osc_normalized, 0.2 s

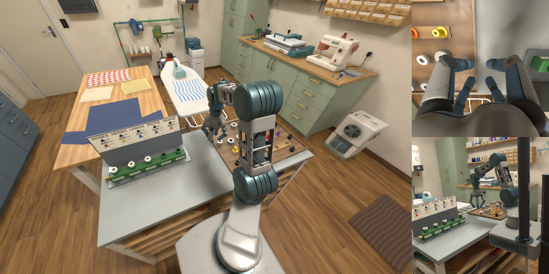R 536 -137 104, 0 0 -100, 70 72 0, 40, tips 0 -30 157, 30 0 158, 0 30 158, -30 0 157. Base. Head -23 46. Camera 15 132 703, 64 -27 -72, -39 -92 0

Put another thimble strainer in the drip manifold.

[0.000, -0.283, -0.005, 0.000, 0.000, 0.000, 0.49, 0.000, 0.000, 0.000, 0.000, 0.000, 0.000, 0.000, 0.000, 0.000, 0.000, 0.000, 0.000, 0.000, 0.000, 0.000, 0.000, 0.000]
